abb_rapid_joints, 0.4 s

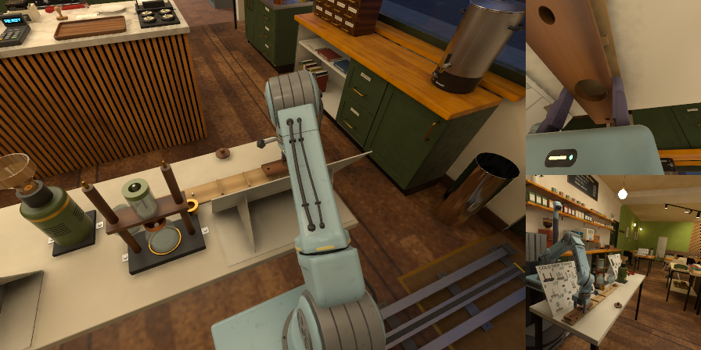R joints 10 55 -14 83 4 52 45, 629 -188 23, 0 1 -100, 100 0 0, 57. Torso joints 458. Base. Camera 14 154 696, 62 -26 -74, -38 -92 0
MoveAbsJ [9.9,55.2,-14.5,82.9,4.0,52.0,45.2], vmax, fine, tool0;
g_MoveTo 56.8;
Set_torso [457.8];
Set_base [0.0,0.0,0.0];

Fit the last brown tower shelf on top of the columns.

MoveAbsJ [8.8,48.0,-16.6,81.1,-1.0,62.6,43.4], vmax, fine, tool0;
g_MoveTo 47.6;
